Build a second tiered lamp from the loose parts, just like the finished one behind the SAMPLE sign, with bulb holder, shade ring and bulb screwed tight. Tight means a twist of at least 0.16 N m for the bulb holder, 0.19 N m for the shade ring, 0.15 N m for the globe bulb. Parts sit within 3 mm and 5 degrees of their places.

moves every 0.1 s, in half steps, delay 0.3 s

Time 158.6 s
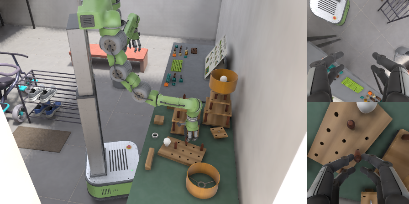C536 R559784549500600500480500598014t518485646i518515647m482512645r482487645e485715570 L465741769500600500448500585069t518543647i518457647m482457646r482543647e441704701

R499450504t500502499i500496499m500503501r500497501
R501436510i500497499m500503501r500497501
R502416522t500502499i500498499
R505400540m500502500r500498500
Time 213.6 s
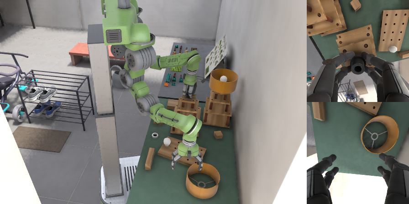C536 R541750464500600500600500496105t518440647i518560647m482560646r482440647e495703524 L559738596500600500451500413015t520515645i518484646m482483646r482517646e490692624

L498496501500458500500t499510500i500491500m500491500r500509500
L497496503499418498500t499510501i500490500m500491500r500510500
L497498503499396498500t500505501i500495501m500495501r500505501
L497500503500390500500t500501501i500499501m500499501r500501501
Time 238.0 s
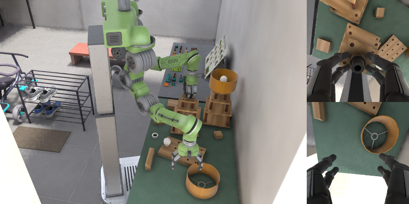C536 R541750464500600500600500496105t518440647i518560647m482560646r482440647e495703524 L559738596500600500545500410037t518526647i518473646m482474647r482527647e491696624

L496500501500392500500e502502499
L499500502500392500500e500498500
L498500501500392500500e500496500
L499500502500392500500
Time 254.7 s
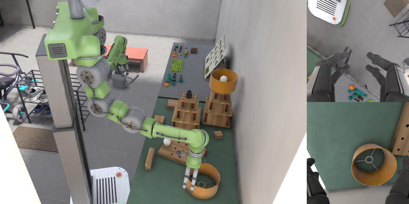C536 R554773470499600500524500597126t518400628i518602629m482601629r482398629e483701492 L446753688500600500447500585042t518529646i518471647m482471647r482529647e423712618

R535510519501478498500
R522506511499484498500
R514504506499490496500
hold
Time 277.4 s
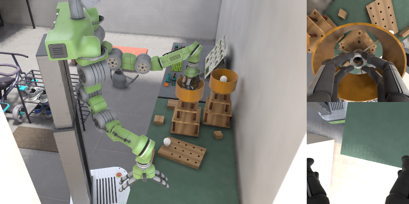C536 R491752435500600500600500508126t519399627i518602629m482602629r482398629e444705494 L560726595500600500419500441015t520515645i518484645m482483645r482517646e486687599

Li504532483m504532483r504465481e492458502
Li504532483m504532483r504465481e492456502
Li504532483m504532483r504465481
L495498504i504532483m504532483r504465481
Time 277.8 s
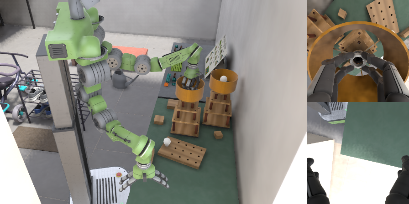C536 R491752435500600500600500508126t519399627i518602629m482602629r482398629e444705494 L560726596500600500419500442015t520515645i518484645m482483645r482517646e486687599

Li504532483m504532483r504465480
Li504532483m504532483r504465480e492456502
Li504532483m504532483r504465480
Li504532483m504532483r504466481
Li504532483m504532483r504466481
L495502504i504532483m504532483r504466481
L495506505i504532483m504532483r504466481
L495510505i504532483m504532483r504466481
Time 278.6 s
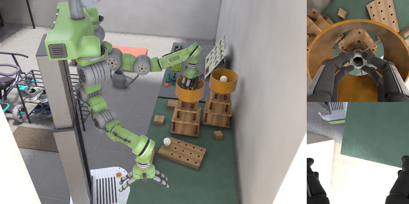C536 R491752435500600500600500508126t519399627i518602629m482602629r482398629e444705494 L560726596500600500419500442015t520515645i518484645m482483645r482517646e486688599

L497510503i505532483m505532483r504466481
L496510501i505532483m505532483r505466481
L496512501i505532483m505532483r505466481
L496514501i505532482m505532482r505466480
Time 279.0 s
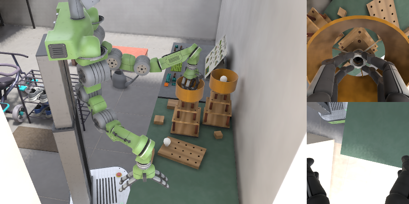C536 R491752435500600500600500508126t519399627i518602629m482602629r482398629e444705494 L559729596500600500419500442015t520515645i518484645m482483645r482517646e485689600

L496512501i505532482m505532482r505465480
Li505532483m505532483r505466481
Lt496480490i505532483m505532483r505466481
Li505532483m505532483r505466481
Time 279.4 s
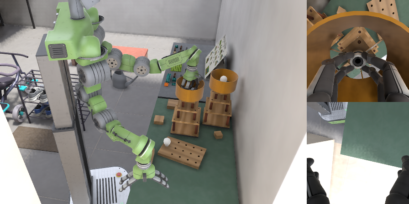C536 R491752435500600500600500508126t519399627i518602629m482602629r482398629e444705494 L559731596500600500419500442015t520515645i518484645m482483645r482517645e485690600

Li505532483m505532483r505466481
L497504503500524500500i505532483m505532483r505466481
L497504503500568500500i505532483m505532483r505466481
L496506501498602501500i505532483m505532483r505466481
L496506501499614502500i505532483m505532483r505466481
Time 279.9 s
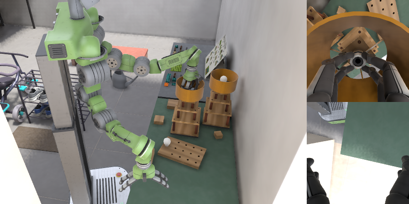C536 R491752435500600500600500508126t519399627i518602629m482602629r482398629e444705494 L559731596500600500418500443016t519515645i518484645m482483645r482517645e485690600

L496504501501618502500i505532483m505532483r505466481
L496506501500618500500i505532483m506532483r505466480
L496506501498616501500i506532483m506532483r505466480
L496504501499616502500i506532483m506532483r505466481
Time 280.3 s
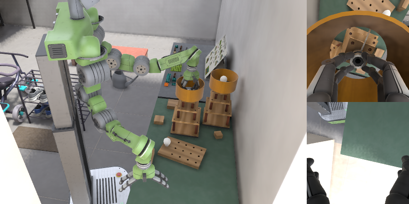C536 R491752435500600500600500508126t519399627i518602629m482602629r482398629e444705494 L559731596500600501400500509015t519515645i518484645m482483645r482517645e485688599

L496504501501616502500i506532483m506532483r506466481
L496506501501616502500i506532483m506532483r506466481
L497506503501618502500i506532483m506532483r506466481
L497504503501616502500i506532483m506532483r506466481
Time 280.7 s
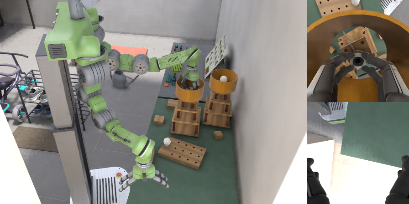C536 R491752435500600500600500508126t519399627i518602629m482602629r482398629e444705494 L559731596500600500439500579015t519515645i518484645m482483645r482517645e484685600

L496506501501616502500i506532483m506532483r506466481
L496506501500616500500i506532483m506532483r506466481
L496506501501618502500i506532483m506532483r506466481
L497506503501618502500i506532483m506532483r506466481
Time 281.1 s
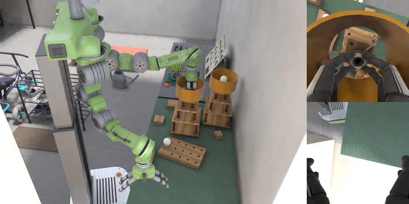C536 R491752435500600500600500508126t519399627i518602629m482602629r482398629e444705494 L559731596500600500517500599015t519515645i518484645m482483645r482517645e483682600

L497506503501616502500i506532483m506532483r506466481
L496506501500616500500i506532483m506532483r506466481
L496506501502618499500i506532483m506532483r506466481
L496506501502616499500i506532483m506532483r506466481
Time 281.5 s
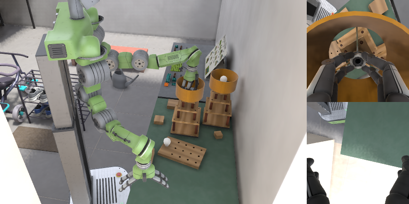C536 R491752435500600500600500508126t519399627i518602629m482602629r482398629e444705494 L559731596500600499589500545015t519515645i518484645m482483645r482517645e483678600

L496506501500616500500i506532483m506532483r506466481e500494500
L497506503500618500500i506532483m506532483r506466481e500506500
L496506501500618500500i506532483m506532483r506466481
Re500498500 L496506501502616499500i506532483m506532483r506466481e499506498
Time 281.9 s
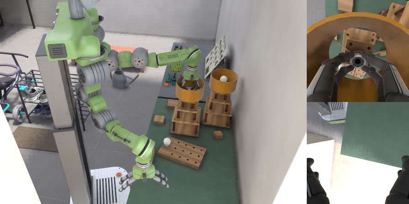C536 R491752435500600500600500508126t519399627i518602629m482602629r482398629e444705494 L559731596500600500597500475015t519515645i518484645m482483645r482517645e482675600

L496504501500616500500i507532483m507532483r506466481e499506498
L496504501500616500500i507532482m507532483r506466480e500506500
L496506501500618500500i507532482m507532483r506466480
Re500498500 L496506501499618498500i507532483m507532483r507466481e498504501
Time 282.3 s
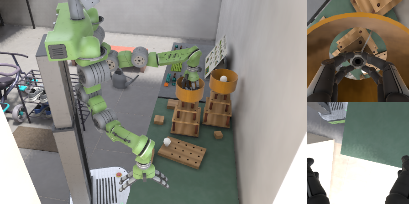C536 R491752435500600500600500508126t519399627i518602629m482602629r482398629e444705494 L559731596500600500547500412015t519515645i518484645m482483645r482517645e483676600

L496504501498592501500i507532483m507532483r507466481
L497504503500546500500i507532483m507532483r507466481
L496504501500514500500i507532482m507532483r507466480
L496504501i507532482m507532483r507466480
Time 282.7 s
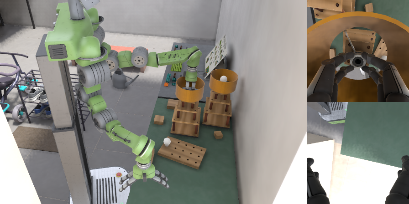C536 R491752435500600500600500508126t519399627i518602629m482602629r482398629e444705494 L559731596500600500468500405015t519515645i518484645m482483645r482517645e482675600

Li507532483m507532483r507466481
Lt498484492i503526487m503526487r503471485
L496502501t499494498i502511497m502511497r502488496
L496500501t500501500i500500501m500500501r500500501
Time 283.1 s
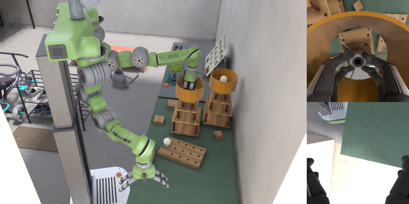C536 R491752435500600500600500508126t519399627i518602629m482602629r482398629e444705494 L559731596500600501457500410016t519515645i518484645m482483645r482517645e482675600

L496498501i500499500m500499500r500501500
L496496501t499502500i500499500m500499500r500501500
Li500498499m500498499r500502499
L497494503499496498500t499505500i500495500m500495500r500504500
L497494503499460498500t499508500i500492500m500492500r500507500
L497496503500420500500t499509500i500493500m500492500r500507500
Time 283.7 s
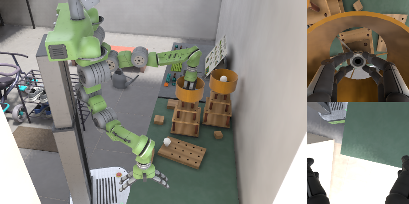C536 R491752435500600500600500508126t519399627i518602629m482602629r482398629e444705494 L559731596500600500457500410021t520518646i518481646m482481646r482520646e482675600

L498498501498396501500t500504501i500496500m500496500r500504500
L498500501500390500500t500501501
L499500502500390500500m500501501
L498500501500392500500
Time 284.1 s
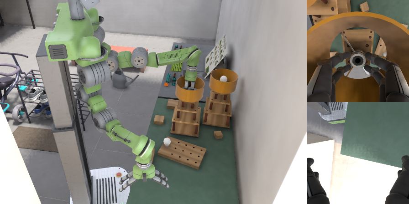C536 R491752435500600500600500508126t519399627i518602629m482602629r482398629e444705494 L559730596500600500493500400037t518527646i518474646m482473646r482527646e482677600

L496498501500392500500
L496498501500392500500
L497498503500390500500
L499498502499392498500
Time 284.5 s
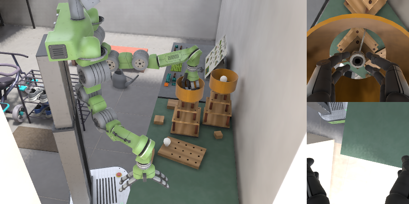C536 R491752435500600500600500508126t519399627i518602629m482602629r482398629e444705494 L559731596500600500573500431038t519527647i518473646m482473647r482527646e483681600

L498498501500392500500
L496500501500390500500
L496500501500390500500
L496500501500392500500
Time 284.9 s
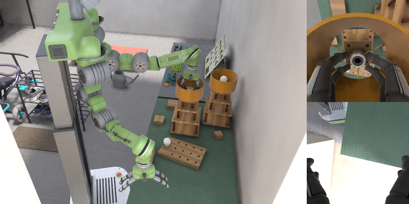C536 R491752435500600500600500508126t519399627i518602629m482602629r482398629e444705494 L559730596500600500600500503038t519527647i518473646m482473647r482527646e484685600

L498498501500392500500
L499498502500390500500
L497498503500390500500
L497498503500390500500
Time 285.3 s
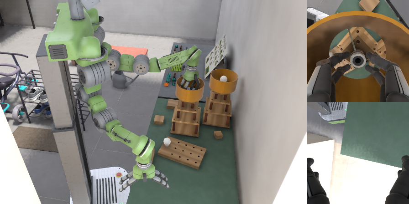C536 R491752435500600500600500508126t519399627i518602629m482602629r482398629e444705494 L559731596500600500569500573038t519527647i518473646m482473647r482527646e485688600

L496498501500392500500
L498498501500392500500
L498498501500392500500
L496500501499390498500
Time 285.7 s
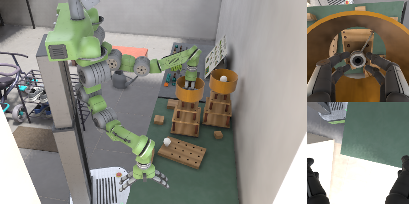C536 R491752435500600500600500508126t519399627i518602629m482602629r482398629e444705494 L559731596500600500507500600038t519527647i518473646m482473647r482527646e485691599

L497498503499392498500
L497498503500396500500
L497498503498430501500
L496498501500470500500
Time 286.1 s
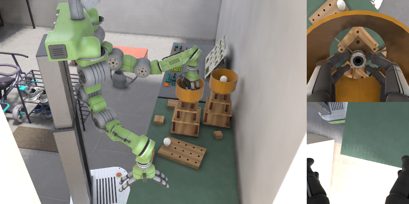C536 R491752435500600500600500508126t519399627i518602629m482602629r482398629e444705494 L559731596500600500428500569038t519527647i518473646m482473647r482527646e486693599

hold
hold
L497500503t500498500i500501501m500503500r500499501
L497502503t500495500i500504501m500506500r500496501
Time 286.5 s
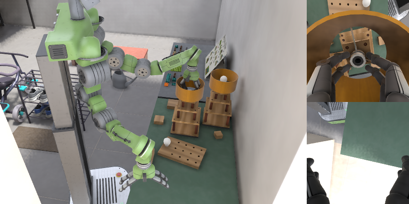C536 R491752435500600500600500508126t519399627i518602629m482602629r482398629e444705494 L559730596500600500409500543038t519527647i518473646m482473647r482527646e487694599

Lt500495500
Lt500495500i500506500m500506500r500494500
L498498501t500495500i500506500m500506500r500494500
Lt500495500i500506500m500506500r500494500
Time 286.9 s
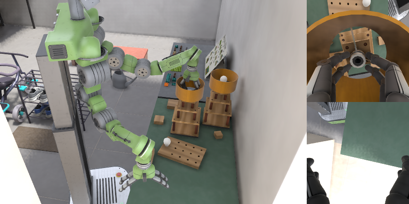C536 R491752435500600500600500508126t519399627i518602629m482602629r482398629e444705494 L559731596500600500410500543031t519523647i518476647m482478647r482525647e486694599

Lt500501500i500506500m500501500r500494500
Lt500495498i500507497m500508497r500493497
Lt500485494i500521491m500522490r500479491
L496500501500508500500t500475489i500532483m500534482r500467483
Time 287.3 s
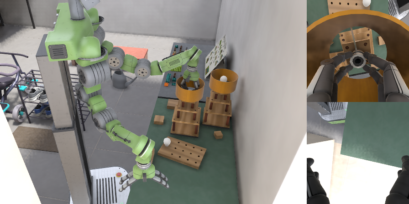C536 R491752435500600500600500508126t519399627i518602629m482602629r482398629e444705495 L559731596500600500410500543024t519521647i518481648m482481648r482520648e487694599

L496500501500544500500t500474487i500535480m500537479r500464480
L496502501500584500500m500535481
L497502503498604501500t499476488i500534481
L496502501498608501500
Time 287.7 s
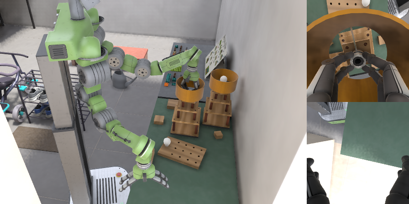C536 R491752435500600500600500508126t519399627i518602629m482602629r482398629e444705494 L559731596500600501416499554017t520517646i518483646m482484646r482518646e486694599

L497502503500610500500t498477489
L496502501500610500500
L496500501500610500500
L497502503500610500500
